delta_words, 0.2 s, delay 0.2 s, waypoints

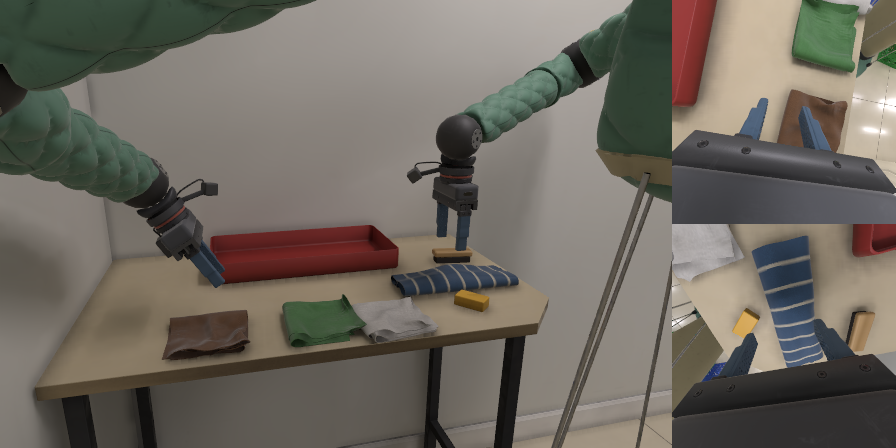R 240 302 937, -1 100 1, -22 -1 98, 80. L -219 326 802, 52 85 13, 22 1 -98, 44. Base. Camera 417, 0 28 96, 100 0 0

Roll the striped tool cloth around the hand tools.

R right 10 down 3 away 7 tipaway 0 L away 5 tipnear 1 tipright 1 B500500500
